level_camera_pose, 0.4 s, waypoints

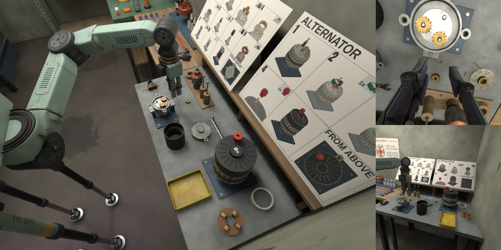R -80 567 572, -1 100 -1, -55 0 84, 33. Base. Camera 679, -3 82 57, 100 4 0
R480642393499600499445500584033 B500500500

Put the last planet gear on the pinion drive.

R487646397499600500499500600033
